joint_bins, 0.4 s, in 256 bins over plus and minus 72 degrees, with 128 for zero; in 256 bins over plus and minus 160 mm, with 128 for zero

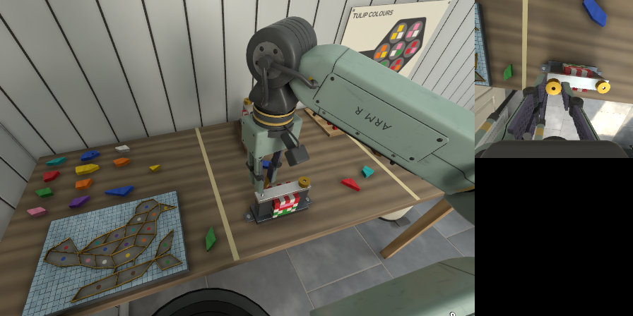R joints 100 104 -58 128 -58 105 -151, 491 -163 142, 0 0 -100, 14 -99 0, 24. Torso joints 614. Base. Camera 234 -25 486, 67 -21 -71, -30 -95 0

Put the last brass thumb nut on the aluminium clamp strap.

131 128 122 133 124 122 125 30 128 128 128 128
